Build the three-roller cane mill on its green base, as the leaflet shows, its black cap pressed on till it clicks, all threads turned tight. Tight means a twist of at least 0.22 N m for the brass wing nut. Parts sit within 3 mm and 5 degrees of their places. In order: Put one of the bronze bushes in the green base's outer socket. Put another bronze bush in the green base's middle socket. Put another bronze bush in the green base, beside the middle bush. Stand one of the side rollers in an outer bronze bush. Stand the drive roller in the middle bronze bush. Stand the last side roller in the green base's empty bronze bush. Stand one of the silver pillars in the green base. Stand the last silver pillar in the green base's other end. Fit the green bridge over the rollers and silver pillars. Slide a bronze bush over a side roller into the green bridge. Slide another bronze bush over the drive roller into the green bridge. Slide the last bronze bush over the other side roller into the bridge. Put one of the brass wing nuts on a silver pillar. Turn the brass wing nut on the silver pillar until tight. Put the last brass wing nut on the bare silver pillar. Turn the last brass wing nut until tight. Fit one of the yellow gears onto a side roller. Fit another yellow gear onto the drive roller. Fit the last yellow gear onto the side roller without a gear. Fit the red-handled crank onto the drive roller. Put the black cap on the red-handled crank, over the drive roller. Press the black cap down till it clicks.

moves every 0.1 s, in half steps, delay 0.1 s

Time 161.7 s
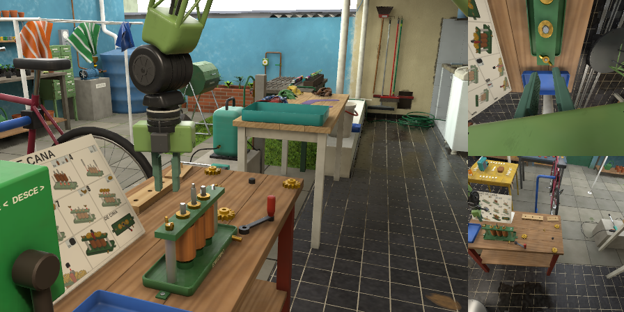C517 R468580440500600501600500492024e517418408

hold
B500499499
B500492492
B502479479
B504464466
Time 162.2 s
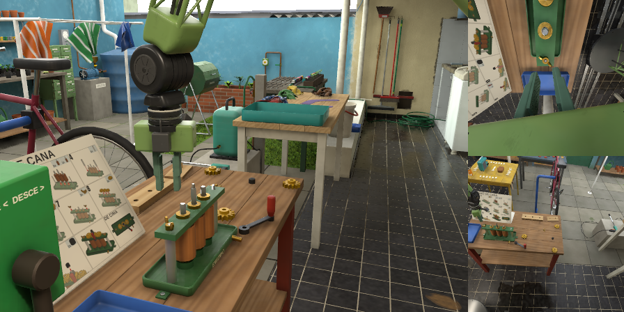C517 R470580444500600501600500491024e520418414

B505452455
B507446449
B509446447
B510451451
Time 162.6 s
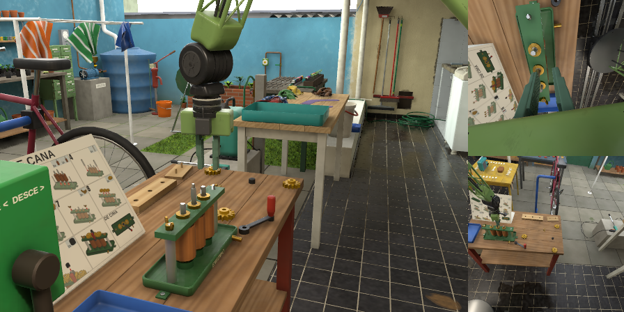C517 R493580486500600500597500477024e540418451

B510460459
B509473471
B505487486
hold
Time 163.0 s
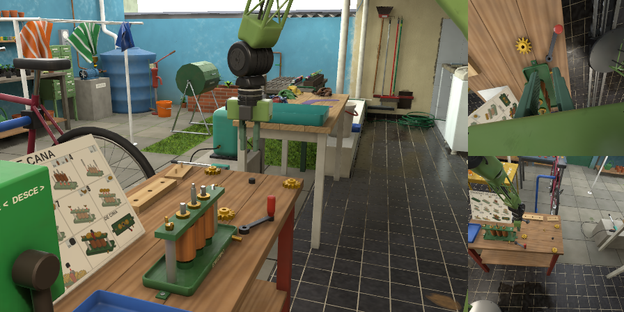C517 R514581517500600500594500466024e553418472

hold
hold
hold
hold
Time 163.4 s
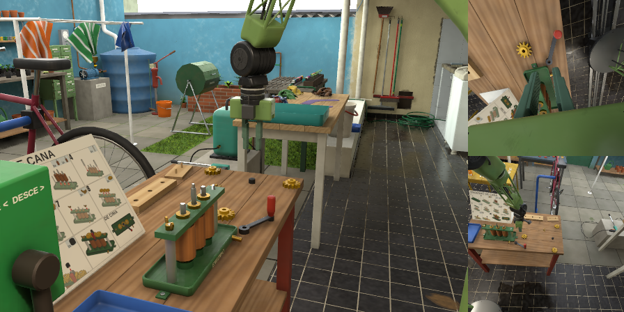C517 R513581516500600500594500467024e552418471

hold
R497506509500488500528
R492512520500474500500
R485522536500454500500
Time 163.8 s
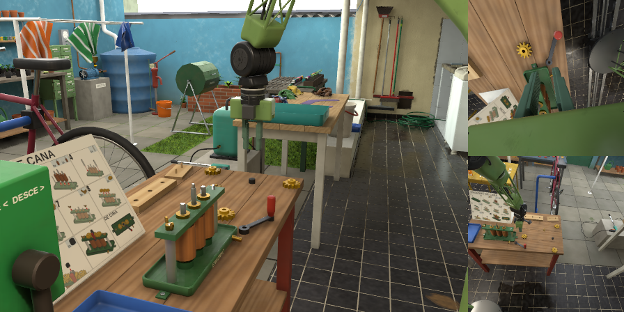C517 R513581517500600500596500473030e552419473

R480530549500438500500
R479534555500430500500
R478534558500426500500
R478534558500426500500
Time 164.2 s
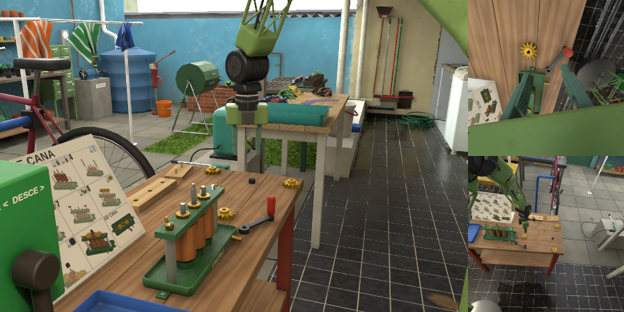C517 R509588528500600500598500519052e548428481

R476534559500426500500
R475534557500426500500
R479534555500426500500
R478534558500426500500
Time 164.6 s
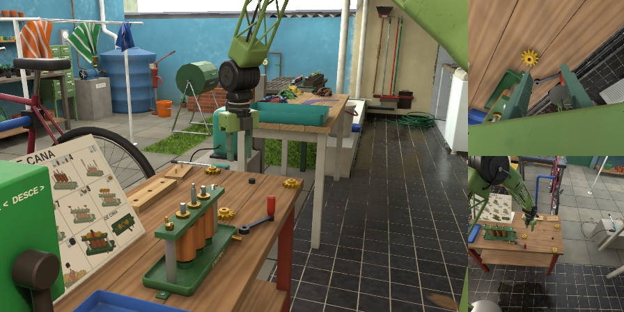C517 R504595540501600500573500568052e545438490

R478534558500426500500
R478534558501426502500
R476534559501426502500
R477534556500426500500
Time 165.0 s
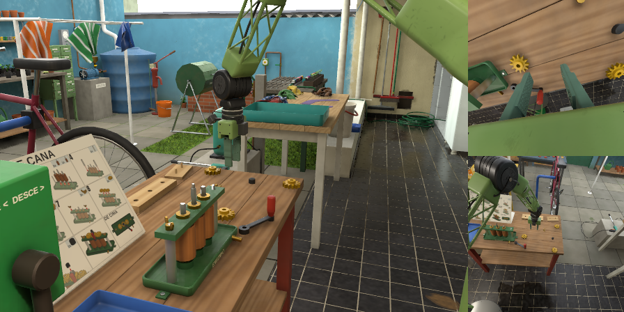C517 R499602553500600500526500597052e542450497

R477534556500426500500
R477534556501426502500
R478534558501426502500
R478534558502426499500
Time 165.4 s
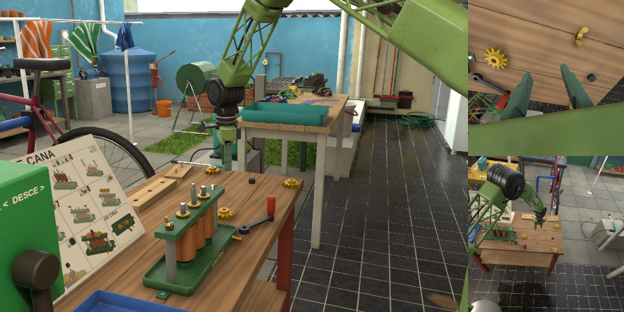C517 R494610565500600500471500596052e540462505

R478534558502426499500
R477536556500426500500
R477534556501426502500
R479534552501430502500
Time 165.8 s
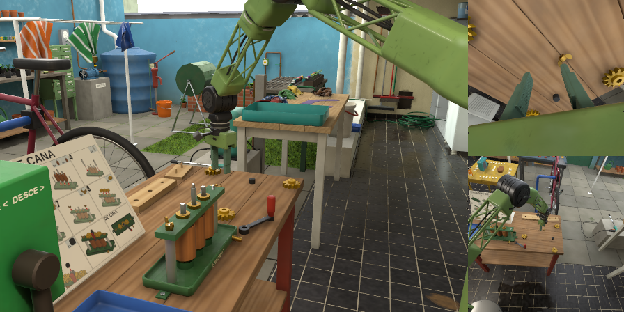C517 R489617577501600500425501566052e537475511

R482530545500438500500
R488530529500460500500
R494526513501484502500
R498514504501496502500
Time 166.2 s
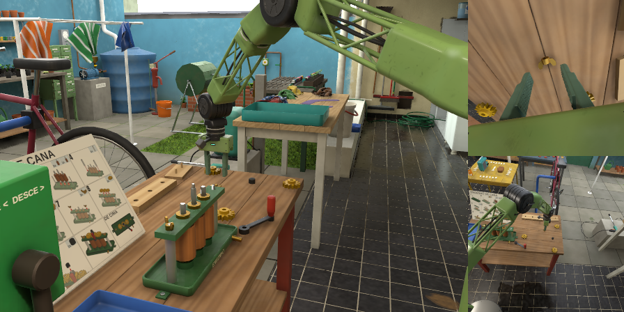C517 R486624585501600500406501533052e536485515

hold
R500500500
hold
hold
hold
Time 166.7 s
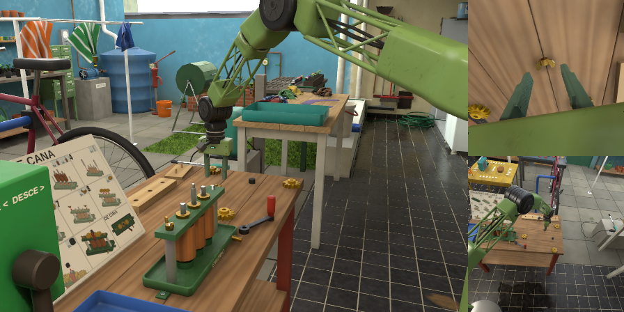C517 R485625586500600500405500532052e536485515

hold
R499500498
hold
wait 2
R499508498
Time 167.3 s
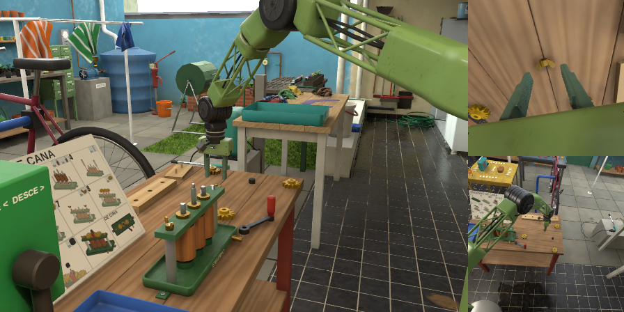C517 R485625585500600500405500533052e536485515

R501518497
R501532497500498500500
R502540499
R500536500
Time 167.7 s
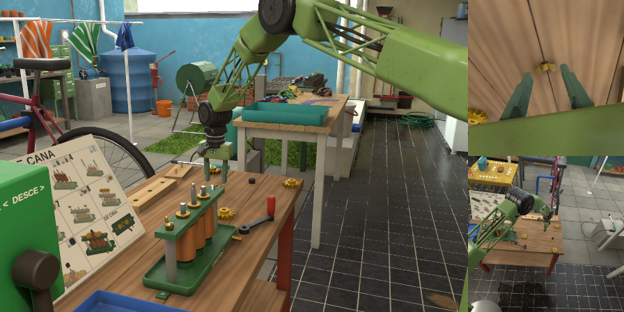C517 R485631585500600500405500532052e535489516

R500522500
R500508500
hold
R500502500500500500460
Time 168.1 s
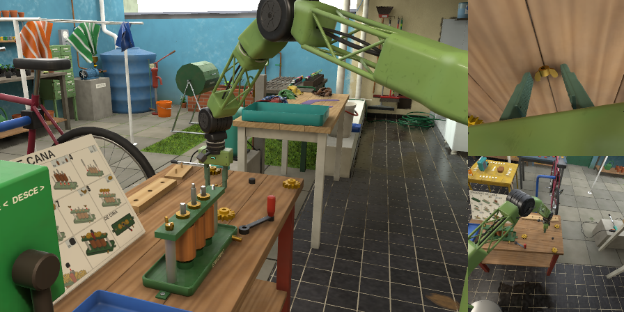C517 R485634585500600500405500532052e535492517

R500500500500500500460
R500500500500500500460
R500500500500500500460
R502500499500500500490
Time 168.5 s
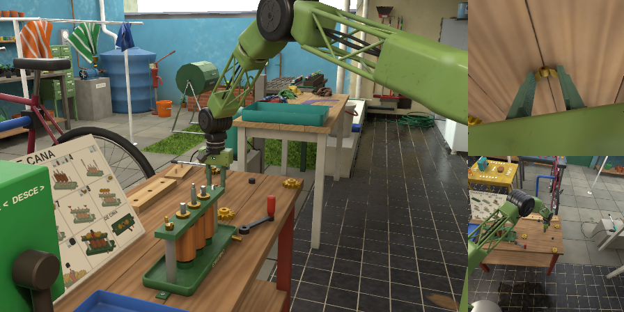C517 R485634585500600500405500532039e535492517

R500500500500500500490
R500498500500500500490
hold
hold
hold
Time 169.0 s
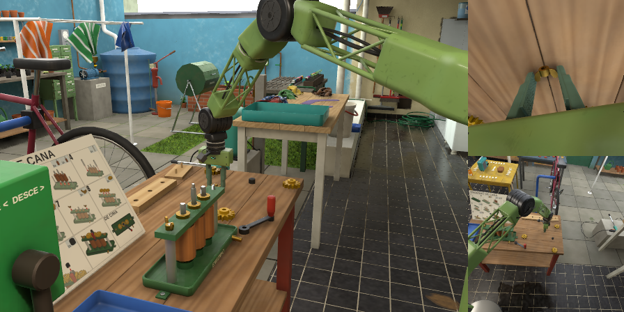C517 R486634585500600500405500532039e535491517

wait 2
R499490498
R499478496499504498500
R500474478490518499500
R501478458480534499500
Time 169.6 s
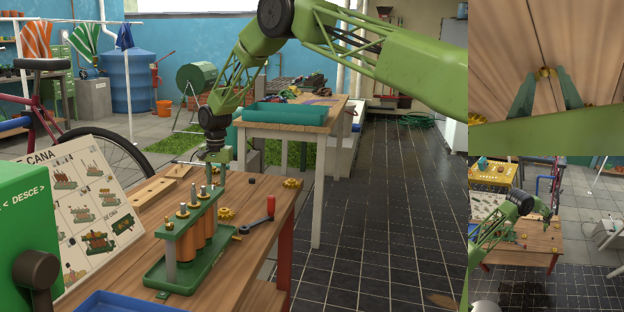C517 R485630583500600498407501537039e535489516

R502478441472548494500
R501474432468556492500
R500472428466560489500
R502470427464560485500
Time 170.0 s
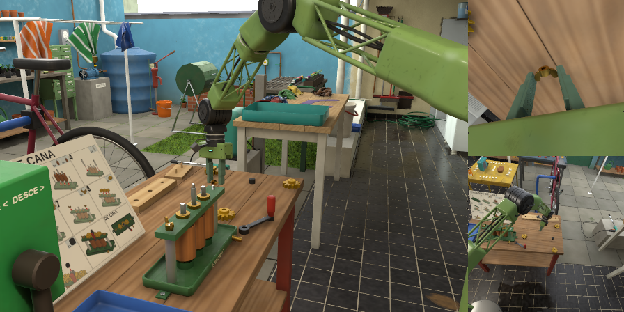C517 R486625569501597476429517568039e536486515

R500468428463558481500
R501468430466556477500
R501468430465554473500
R500468428464554471500
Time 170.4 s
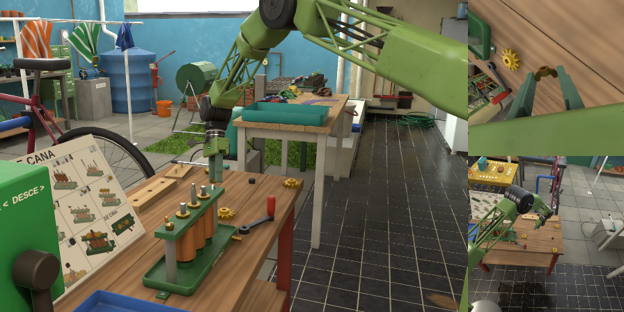C517 R486618554501588452467545583039e536485515

R500468428464552467500
R501466430464548464500
R501466430465546461500
R501466430465544458500
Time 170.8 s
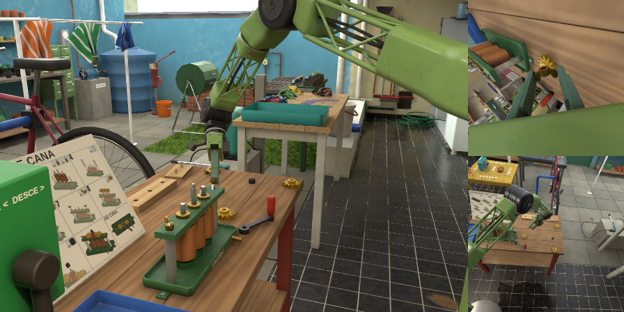C517 R487611538500573432512568572039e535485514

R500464431465542454500
R500464431464538452500
R501466432464534449500
R502464434464532449500
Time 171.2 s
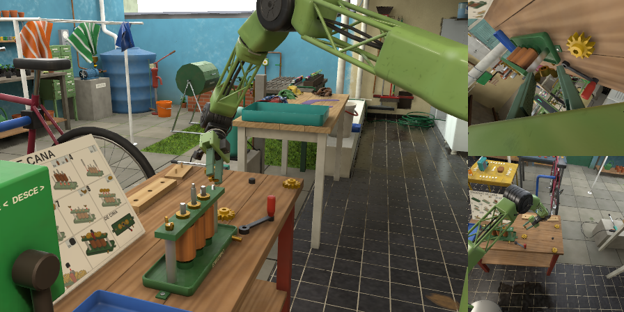C517 R487604523501553415555570545039e534486514

R502464434465528447500
R502462434465526444500
R500462435465522444500
R501462437465518444500
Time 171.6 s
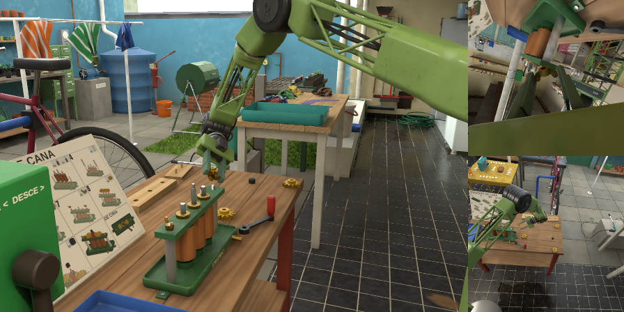C517 R487596509500530405586548515039e531487512

R501464437464514442500
R501464440464510442500
R501472451471504449500
R501482466477502462500
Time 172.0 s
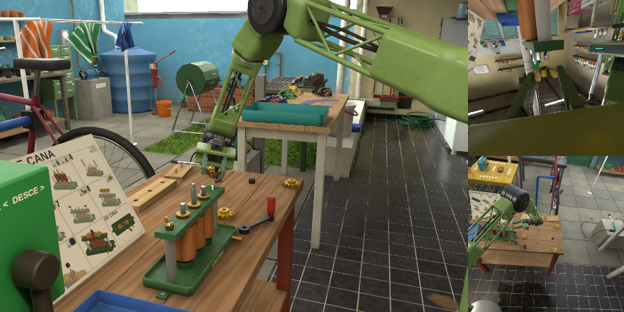C517 R487588496500507400600510501039e528488510

R500498478486502478500
R502510489493500490500
R499510496
hold
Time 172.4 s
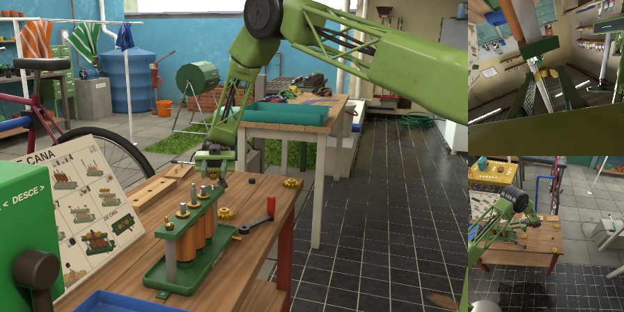C517 R487589493500500400600499500039e526491510

hold
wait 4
R502508499
R502514499
R500518500
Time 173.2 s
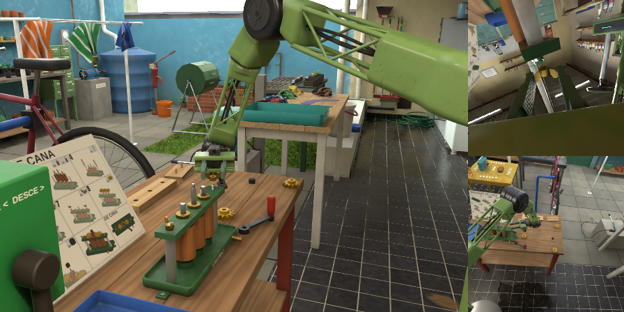C517 R488590493500500400600499500039e526492510

R500516500
R502514499
R502512499
R501514497
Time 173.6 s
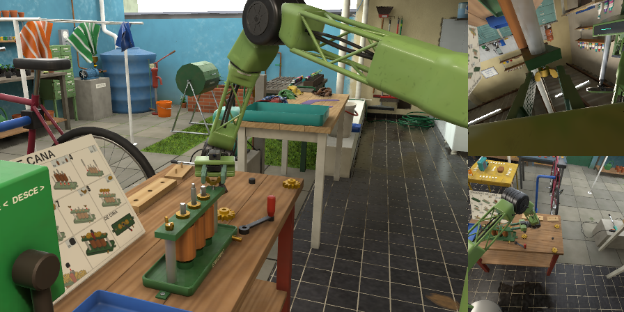C517 R488592493500499400600500500039e526494511

R501510497
hold
hold
R500488500
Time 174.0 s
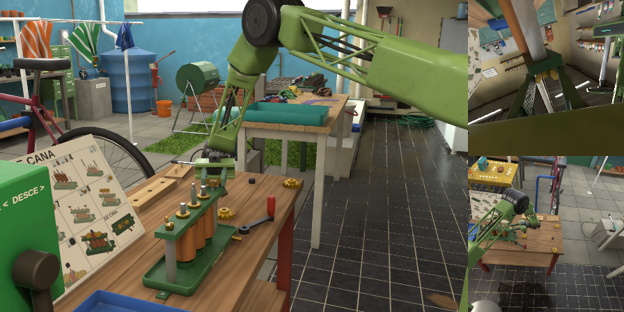C517 R488594493500500400600499500039e526495511

R500480500
R500476500
R500480500
R500488500
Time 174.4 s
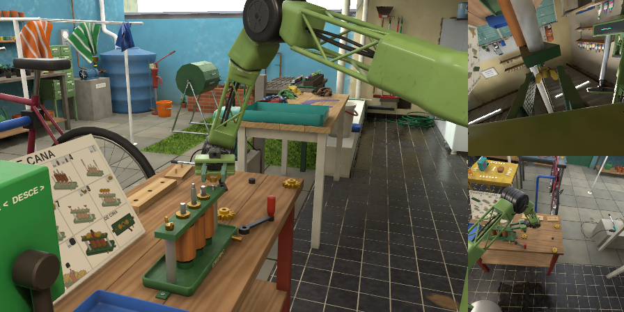C517 R488590493500500400600499500039e526491510

hold
hold
hold
hold
hold
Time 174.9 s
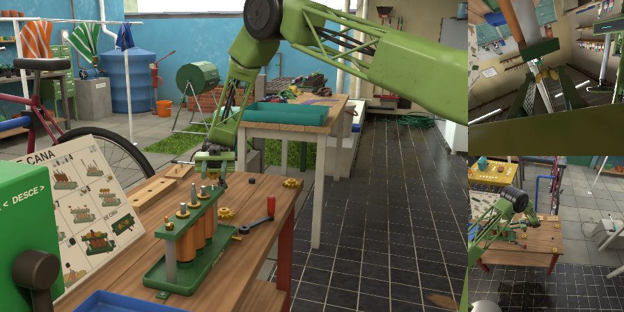C517 R488589493500500400600499500039e526491510

R500506500508500502500
R500512500517500501500
R500514500522500500500
R498518501522500500500
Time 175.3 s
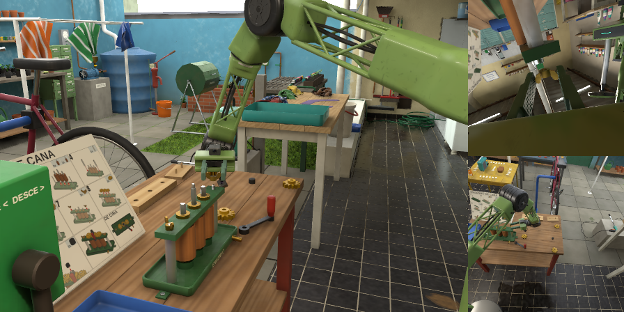C517 R488591493500510400600500500039e527487509

R498518501514500500500
R500516500507500500500
R500514500
R500512500
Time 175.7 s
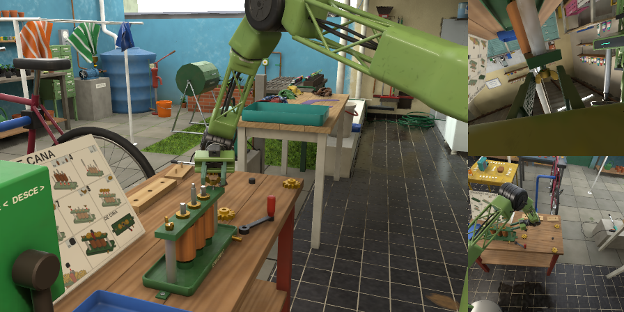C517 R487594493500516401600500500039e527486508

hold
R501510497
hold
hold
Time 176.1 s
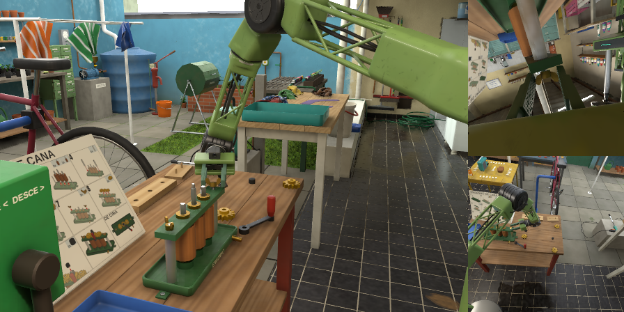C517 R487595493500517401600500500039e527487508

R500488500
R500478500
R500476500
R500480500
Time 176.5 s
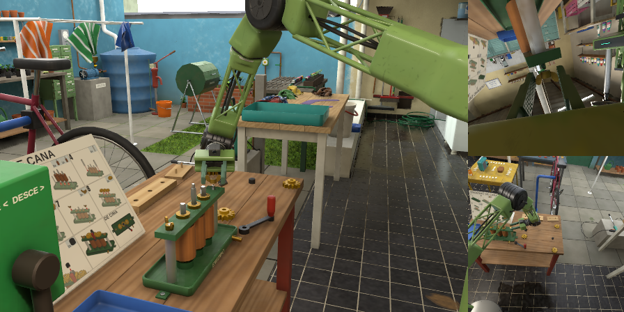C517 R487592493500517401600500500039e527484508

hold
R500496500
hold
hold
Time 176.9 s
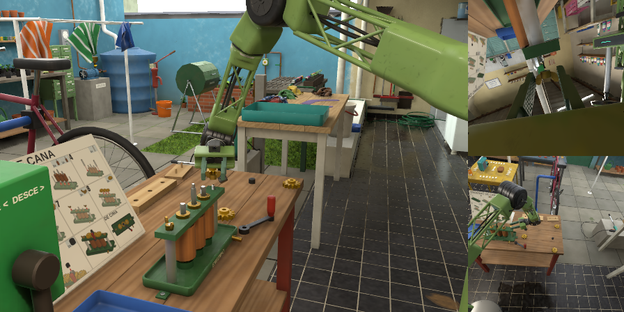C517 R487590493500517401600500500039e528483507

hold
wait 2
R500506500507500500500
R500512500516500502500
R500514500523500502500
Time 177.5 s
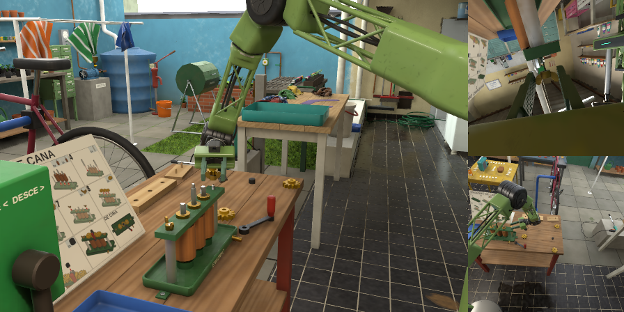C517 R488592493500522402600500500039e528481507

R500516500526500502500
R500516500
R500516500507500500500
R499516503
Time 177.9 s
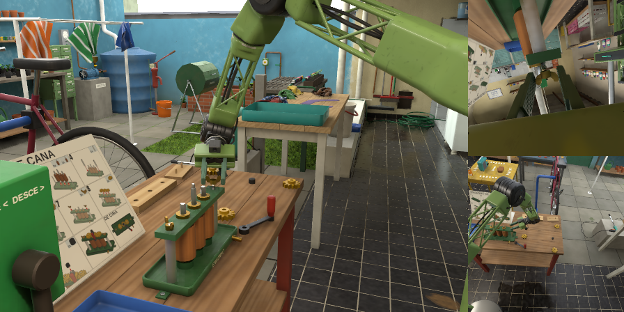C517 R487595493499533406600501500039e528477505

R500510500
R500508500
hold
hold
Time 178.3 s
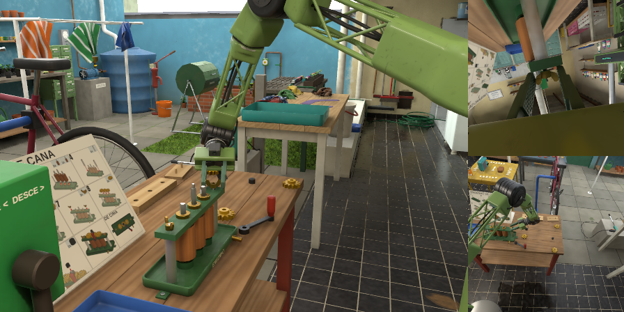C517 R488597493499534406600501500039e528478505

R500502500500500500511
hold
hold
hold
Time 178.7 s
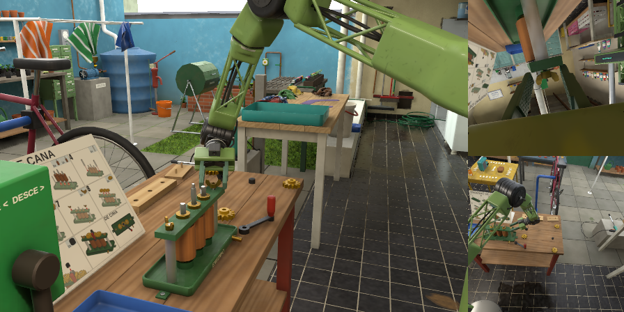C517 R487597493499534406600501500050e528478505

R501500504507500500500
R502500513522500500500
R502500521533500500500
R502500521538500499500
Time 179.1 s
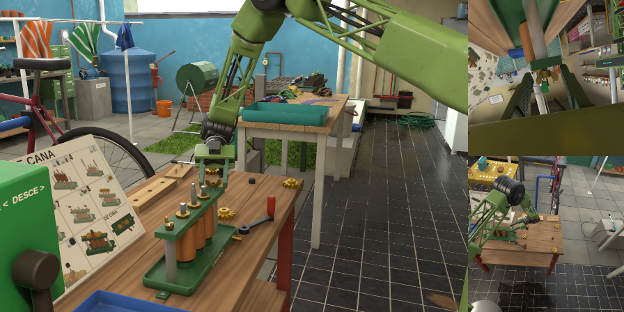C517 R488597496499546411600501500050e530472503

R500502519538500499500
R499500517538500499500
R501500516538500499500
R499500513538500499500
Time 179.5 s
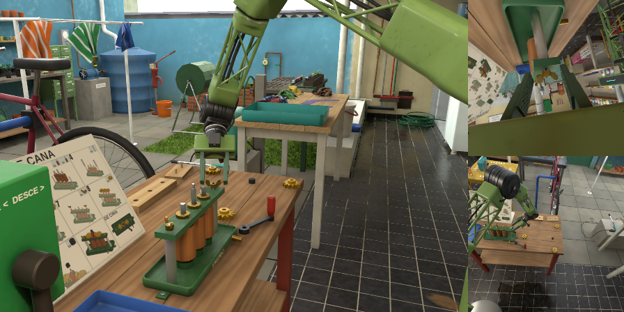C517 R488597499499569427600501500050e532459496

R499500510538500499500
R500500507538500499500
R501500504538500499460
R501502504538500499460
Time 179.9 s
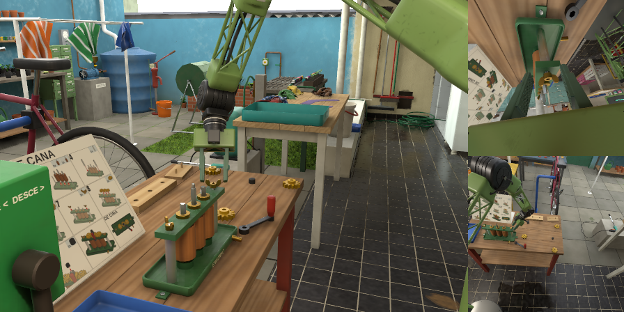C517 R488597501500586449600500500047e532447487

R499502503538500499460
R501502504536500500465
R501500504535500498500
R501502504537500497500
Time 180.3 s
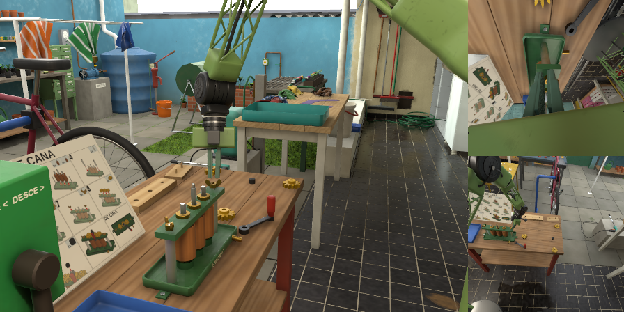C517 R488598502500596473600500500000e532438477

R501502504538500499500
R501500504538500499500
R501500504529500500500
R498500501514500500500
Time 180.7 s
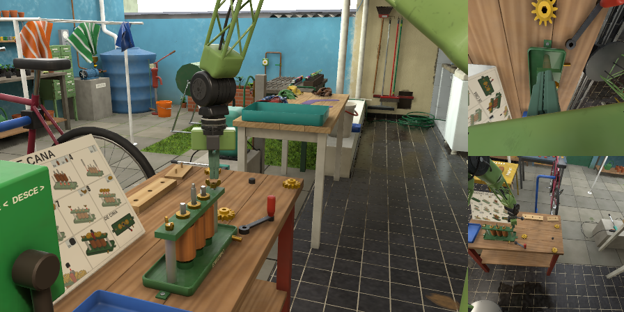C517 R488598503500600499600500500000e530433469

hold
hold
hold
R518500488500490500500
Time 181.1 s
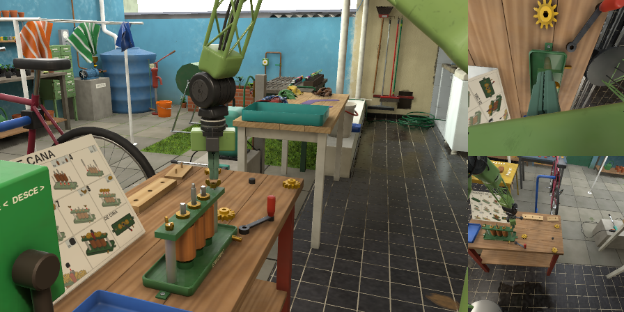C517 R488598503500600500600500500000e529433468

R534500475500478500500
R530500461500472500500
R508502454500472500500
R482502454499472498500
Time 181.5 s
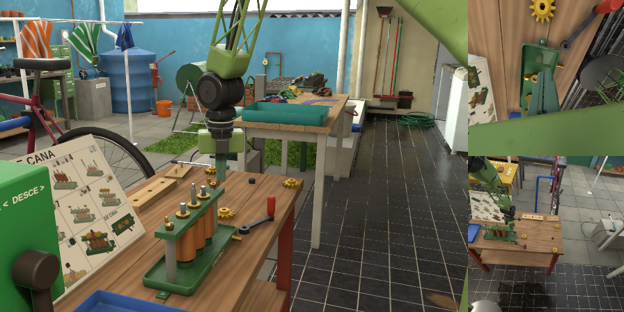C517 R493598496500600501598500518000e530430465

R462498468499472498500
R452500493499474498500
R452502515498474501500
R469502537498472501500
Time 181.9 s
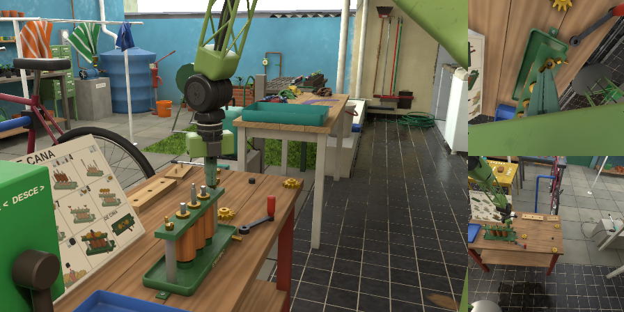C517 R484598493501600500593499537000e525432462

R491502549500472500500
R516500547500472500500
R535500532500474500500
R547498510501474502500
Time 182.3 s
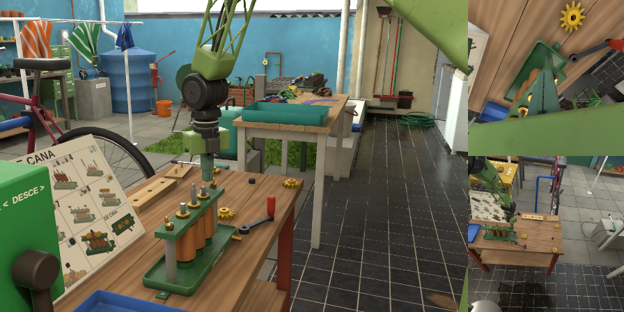C517 R486599502501600500583499556000e528433467

R546500486500472500500
R532500465500472500500
R512502453500474500500
R487500456500474500500
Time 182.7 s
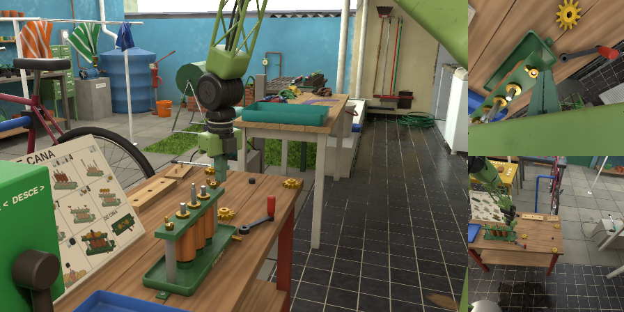C517 R493599496500600500570500571000e530430466

R465500465499472498500
R452500489499472498500
R453502512500472500500
R467502534500474500500
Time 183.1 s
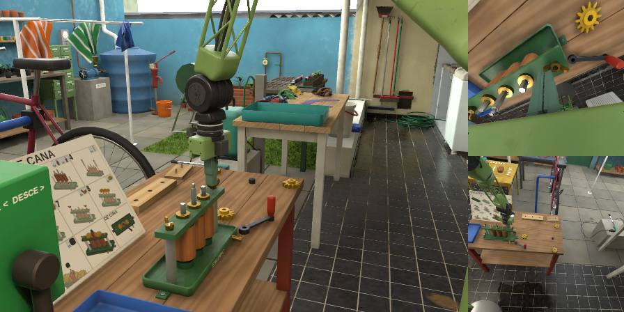C517 R484598493501600500554500584000e526432462

R485502546500474500500
R512500547501474502500
R533498538501472502500
R546500515500472500500
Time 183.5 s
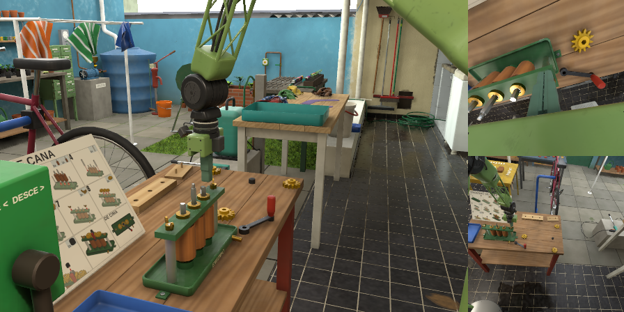C517 R486599502500600500536500593000e528434467

R547500491500474500500
R536500467500474500500
R518500455500472500500
R491502453499472498500
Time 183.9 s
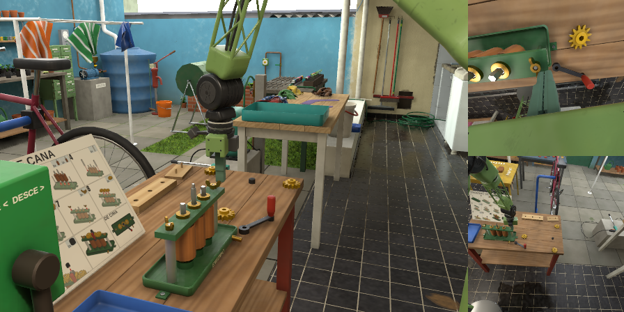C517 R493599497500600500516500599000e530430466

R471502459499474498500
R453500483500474500500
R452500508500472500500
R462502530500472500500
